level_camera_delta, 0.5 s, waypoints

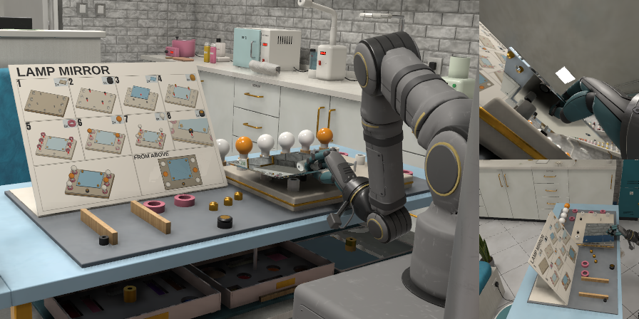R 156 306 1202, -57 23 79, -14 -97 19, 0, tips 13 32 104, 14 42 104, 5 40 55. Base. Camera 1234, 1 24 97, 100 -4 0

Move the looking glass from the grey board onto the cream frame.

R501516499490500493500t505534480i506473482m500498499 B500500500
